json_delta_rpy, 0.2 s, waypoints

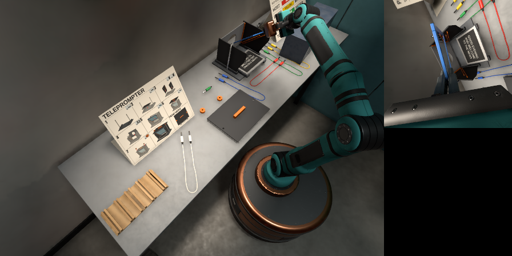R 447 -388 316, 62 -35 -71, -62 34 -71, 5. Base. Camera 216 742 1058, 29 -46 -84, -85 -53 0

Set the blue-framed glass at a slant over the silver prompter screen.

{"arm": {"position": {"x": -4.2, "y": -2.7, "z": -15.0}, "rotation": {"roll": 0.0, "pitch": -0.2, "yaw": 0.0}, "grip": 0.00}, "base": {"forward": -0.1, "left": 0.7, "turn_left": 0.0}}
